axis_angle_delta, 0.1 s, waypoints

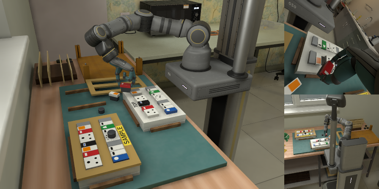R 443 108 915, 0 0 -100, -84 54 0, 25, tips 14 13 105, 13 63 105, 6 38 53. Base. Camera 681 949 1321, -30 -83 -46, -94 34 0

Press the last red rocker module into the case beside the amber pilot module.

position: -1.9 0.7 -0.1; rotation: -0.02 0.01 1.00 13.5; gripper: 1.0; thumb: 0.1 1.6 -0.3; index: 0.2 -1.6 -0.4; middle: 0.0 0.0 0.1
base: 0.0 -0.1 0.0
